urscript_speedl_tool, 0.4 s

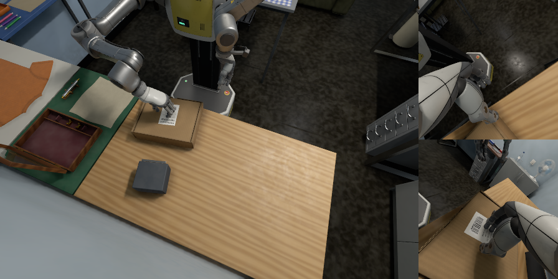R -202 728 490, -3 100 -1, 99 3 -16, 36, tips 14 24 134, 25 76 136, 6 77 136, -11 77 131. L 69 648 571, -21 85 -49, -34 -53 -78, 68, tips 12 -9 134, 25 -93 136, 7 -93 135, -12 -94 131. Base. Camera 812, 1 90 43, 100 -1 0

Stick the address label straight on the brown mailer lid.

speedl(in_tool([-0.004, 0.001, 0.017, 0.00, 0.00, 0.00]), a=5) # right
rq_move(166) # right
set_thumb([0.000, 0.000, 0.000]) # right
set_index([0.000, -0.003, 0.002]) # right
set_middle([0.000, 0.000, 0.000]) # right
set_ring([0.000, 0.000, 0.000]) # right
speedl(in_tool([0.000, -0.001, -0.001, 0.00, 0.00, 0.00]), a=5) # left
rq_move(86) # left
set_thumb([0.000, 0.000, 0.000]) # left
set_index([0.000, 0.000, 0.000]) # left
set_middle([0.000, 0.000, 0.000]) # left
set_ring([0.000, 0.000, 0.000]) # left
set_base([0.000, 0.000, 0.000])
